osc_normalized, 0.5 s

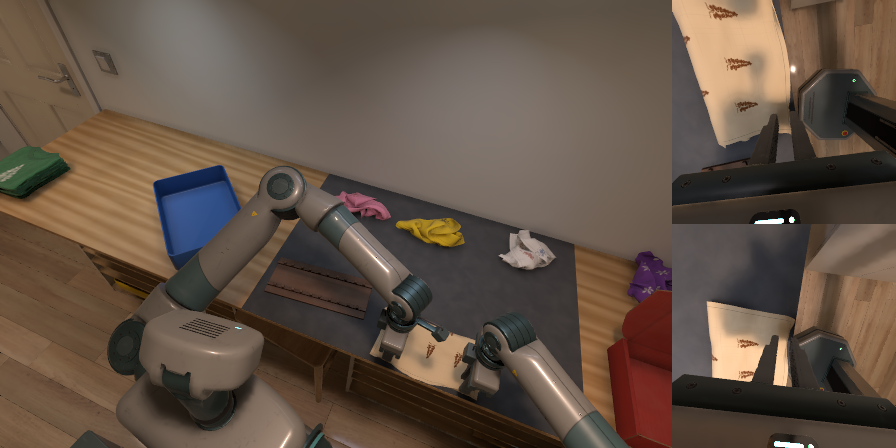R 425 -378 948, 0 0 -100, -99 -15 0, 19. L 397 -189 948, 0 1 -100, -99 -15 0, 19. Base. Camera -1 -242 1820, 59 33 -74, 52 -85 3

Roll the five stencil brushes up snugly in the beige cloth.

[0.030, 0.027, 0.072, 0.000, 0.000, 0.000, 0.48, 0.000, 0.089, 0.080, -0.063, -0.009, 0.000, 0.70, 0.000, 0.000, 0.000]
